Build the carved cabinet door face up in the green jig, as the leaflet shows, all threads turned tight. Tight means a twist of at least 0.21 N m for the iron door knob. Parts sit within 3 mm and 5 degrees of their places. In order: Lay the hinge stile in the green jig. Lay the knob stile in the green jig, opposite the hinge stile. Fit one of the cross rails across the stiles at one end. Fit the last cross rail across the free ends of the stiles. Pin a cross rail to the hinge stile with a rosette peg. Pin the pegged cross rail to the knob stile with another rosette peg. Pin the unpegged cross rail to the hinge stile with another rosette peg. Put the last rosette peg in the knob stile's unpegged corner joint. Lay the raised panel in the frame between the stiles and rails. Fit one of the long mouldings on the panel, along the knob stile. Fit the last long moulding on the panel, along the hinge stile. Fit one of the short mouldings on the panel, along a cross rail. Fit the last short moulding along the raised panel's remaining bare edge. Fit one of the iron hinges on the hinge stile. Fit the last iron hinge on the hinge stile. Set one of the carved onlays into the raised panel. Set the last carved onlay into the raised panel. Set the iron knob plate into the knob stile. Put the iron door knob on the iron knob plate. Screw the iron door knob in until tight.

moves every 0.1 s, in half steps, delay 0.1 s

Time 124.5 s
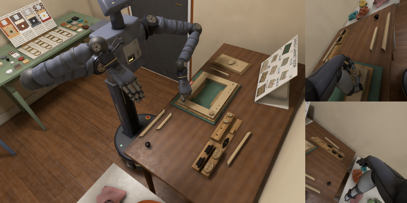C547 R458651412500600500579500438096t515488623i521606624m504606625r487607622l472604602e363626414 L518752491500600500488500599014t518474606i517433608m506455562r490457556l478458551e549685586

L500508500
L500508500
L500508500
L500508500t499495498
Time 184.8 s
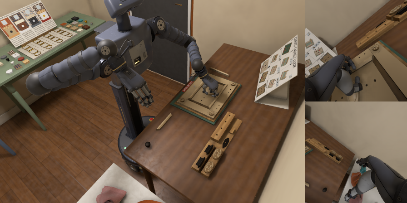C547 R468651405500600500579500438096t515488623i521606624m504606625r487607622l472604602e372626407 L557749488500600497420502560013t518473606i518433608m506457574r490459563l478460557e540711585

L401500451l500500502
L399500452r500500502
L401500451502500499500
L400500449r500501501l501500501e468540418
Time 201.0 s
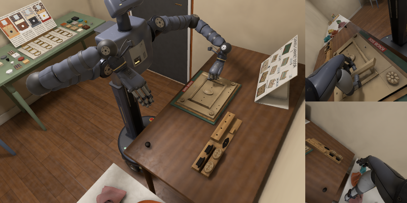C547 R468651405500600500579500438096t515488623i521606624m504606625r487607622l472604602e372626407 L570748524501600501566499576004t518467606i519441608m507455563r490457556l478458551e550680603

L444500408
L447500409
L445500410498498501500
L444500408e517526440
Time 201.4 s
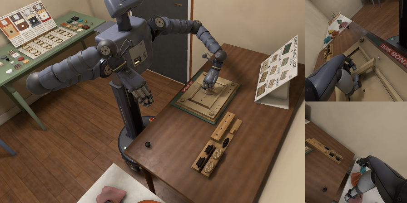C547 R468651405500600500579500438096t515488623i521606624m504606625r487607622l472604602e372626407 L559748504500600501565499576004t518467606i519441608m507455563r490457556l478458551e553688592

L445500410500498500500
L450504417499498498500
L456512427
L470518452498498501500
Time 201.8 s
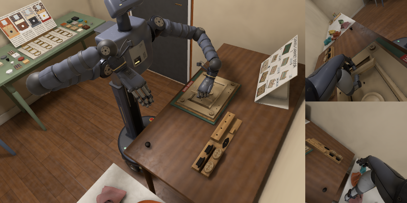C547 R468651405500600500579500438096t515488623i521606624m504606625r487607622l472604602e372626407 L548749486501600501564499577004t518467606i519441608m507455563r490457556l478458551e556693578

L484520476
L495514493
hold
L501500502
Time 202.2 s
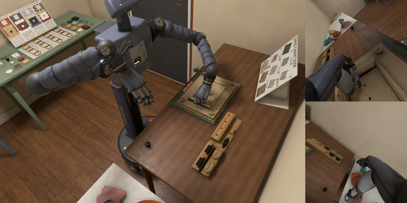C547 R468651405500600500579500438096t515488623i521606624m504606625r487607622l472604602e372626407 L544752481500600500563500578004t518467606i519441608m507455563r490457556l478458551e555695575

hold
hold
L498502501500498500500
L498506501498494501500
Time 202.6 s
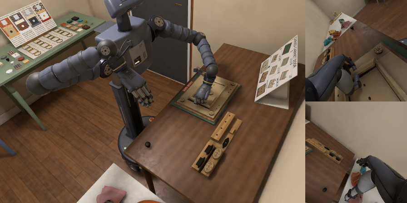C547 R468651405500600500579500438096t515488623i521606624m504606625r487607622l472604602e372626407 L544752481500600500563500578004t518467606i519441608m507455563r490457556l478458551e555695575

L498508501496494501500
L498508501496494501500
L498508501
L500506500
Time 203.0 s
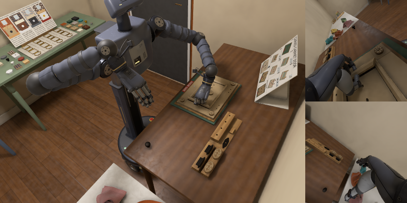C547 R468651405500600500579500438096t515488623i521606624m504606625r487607622l472604602e372626407 L544754481499600498559502580004t518467606i519441608m507455563r490457556l478458551e554696577

L500508500
L500508500
L501506502
L501502504
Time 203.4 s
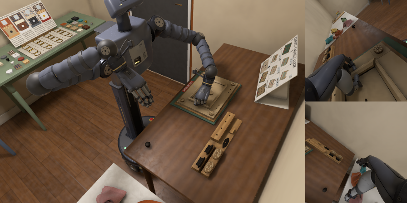C547 R468651405500600500579500438096t515488623i521606624m504606625r487607622l472604602e372626407 L544755481499600498560502580004t518467606i519441608m507455563r490457556l478458551e554697577

L501504504
L501506502
hold
hold
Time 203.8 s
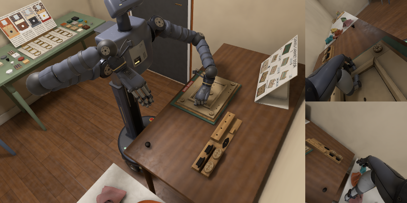C547 R468651405500600500579500438096t515488623i521606624m504606625r487607622l472604602e372626407 L544756481499600498560502580004t518467606i519440608m507455563r490457556l478458551e554697577

hold
Lt500497499i500505498
Lt501500500i500501500
Lt500502500i500499500
Lt500503500i500497500
Lt500504500i500496500
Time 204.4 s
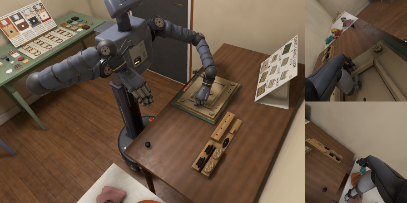C547 R468651405500600500579500438096t515488623i521606624m504606625r487607622l472604602e372626407 L544756481499600498560502580006t518468606i519439608m507455563r490457556l478458551e554697577

Lt500503500
Lt500501500i500497500m500501504r500501502l500501501
Lm500501506r500502506l500500503
Li499499499m500500506l500501503
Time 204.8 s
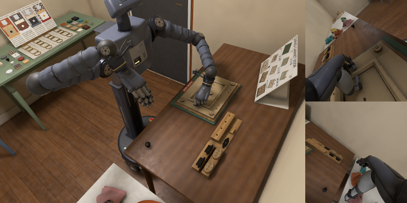C547 R468651405500600500579500438096t515488623i521606624m504606625r487607622l472604602e372626407 L544756481499600498560502580010t518471606i519435608m507456565r490458557l478459552e554697577

L500498500m500500506l500501503
L500488500m500500505r500500502l501503504
L502470499r500500502
L522460496500494500500t499508501i499492500m500500502r500500502l501501504
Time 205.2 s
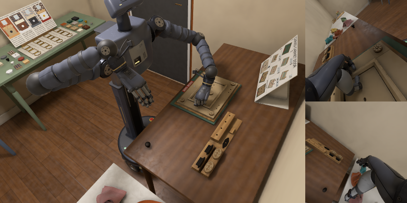C547 R468651405500600500579500438096t515488623i521606624m504606625r487607622l472604602e372626407 L544754481499600498560502580010t518471606i518435607m507456572r490459562l479461556e554696577

L555460487500482500500t497513503i497484505r500500502l500500502
L585470482500474500500t498512504r500500502
L603484479500470500500t498510503i499491503
L611494476500468500500t499505502r500501501e512488471
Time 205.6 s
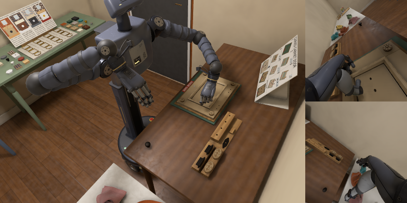C547 R468651405500600500579500438096t515488623i521606624m504606625r487607622l472604602e372626407 L557747478500600498548502588030t516484610i515420612m507456574r490459565l479461559e556693575

L611496476502466499500r500501501
L607496477502468499500
L601496478502470499500
L585496482501474497500
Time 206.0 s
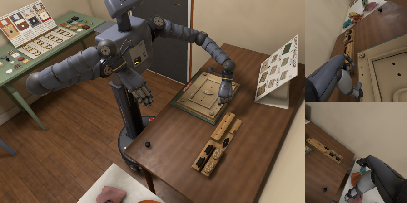C547 R468651405500600500579500438096t515488623i521606624m504606625r487607622l472604602e372626407 L581747473499600499526501597035t515488611i515418612m507456574r490460566l479461559e558692566

L561498487501480497500
L536500492501488497500
L514500497
hold
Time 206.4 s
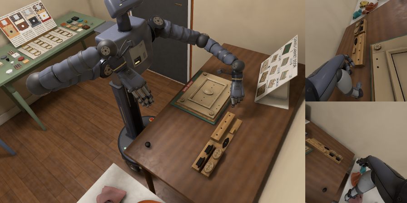C547 R468651405500600500579500438096t515488623i521606624m504606625r487607622l472604602e372626407 L592746471500600500514500599035t515487611i515418612m507456574r490460566l479461559e559691562

hold
B500500499
B500500492
L500500500 B500500479
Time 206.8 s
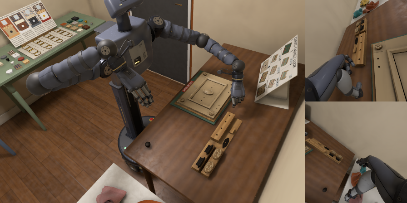C547 R467651405500600500578500438096t515488623i521606624m504606625r487607622l472604602e371626407 L592746470501600500514500599035t515487611i515418612m507456574r490460566l479461559e559691561

R497500499 B500500464
R495500498 L497498497 B500500450
L496498495 B500500439
R496500500 B500500432
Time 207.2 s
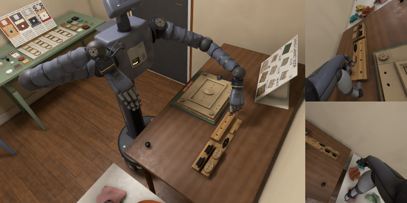C547 R450651401499600500569500428096t515488623i521606624m504606625r487607622l472604602e356626417 L583746449501600500528500596035t515487611i515418612m507456574r490460566l479461559e563691544

B500500427
L500500500 B500500426
B500500428
B500500433
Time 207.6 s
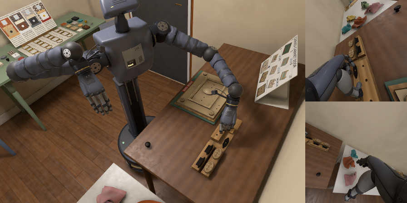C547 R423651401500600500552500415096t515488623i521606624m504606625r487607622l472604602e334626436 L563746419501600500548500588035t515487611i515418612m507456574r490460566l479461559e564691516

B500500441
B500500452
L503500503 B500500466
R504498500 B500500481
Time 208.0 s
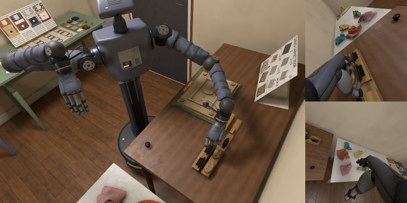C547 R404651404500600500539500408096t515488623i521606624m504606625r487607622l472604602e322626452 L545746401501600500560499580035t515487611i515418612m507456574r490460566l479461559e561691497

hold
R506500500 L503500503
hold
R500500500
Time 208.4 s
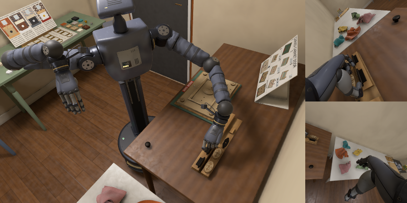C547 R404651404500600500538500408096t515488623i521606624m504606625r487607622l472604602e322626454 L545746400501600500561500579035t515487611i515418612m507456574r490460566l479461559e561691496

hold
hold
hold
hold
L499510498
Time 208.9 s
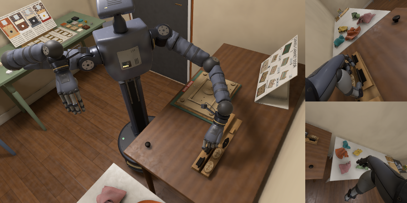C547 R404651404500600500538500408096t515488623i521606624m504606625r487607622l472604602e322626453 L545746400501600500561500579035t515487611i515418612m507456574r490460566l479461559e561691496

L499520496
L497536497
L499544498
L498542501
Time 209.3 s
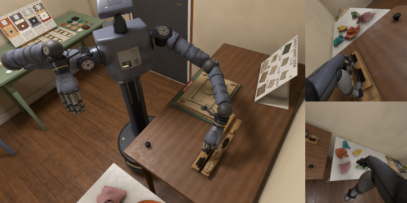C547 R404651404500600500538500408096t515488623i521606624m504606625r487607622l472604602e322626453 L544752400501600500561500579035t515487611i515418612m507456574r490460566l479461559e559694495

L500528500t501496496i501504496
L500518500501500502500t501495495i501505495
L500508500t501496496i501505496
L500504500t500496498i500504499
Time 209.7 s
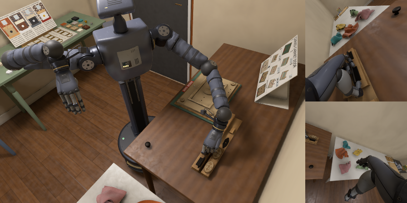C547 R404650404500600500538500408096t515488623i521606624m504606625r487607622l472604602e322626453 L544757400500600500561500579028t516483607i516423608m507456574r490460566l479461559e557696494

L500504500t501495500i499500500
Lt500498500i500502500
Lt500495499i501505499m500500499r500499498l500499499
Lt500491498i501510498m500500497r500500497l501500497
Lt501490498i502511497l501499497
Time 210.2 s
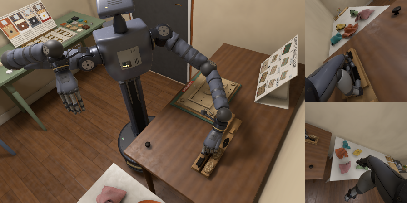C547 R404650405500600500538500408096t515488623i521606624m504606625r487607622l472604602e322626453 L544757400500600500561500579027t516482607i516423607m507456573r490460565l478461558e557696494

Lm500500497r500500497
Lm500500497r500500497l501499498
L500502500t500490497m500500497r500500497l500500498
L500492500m500500497r500500497l500500498
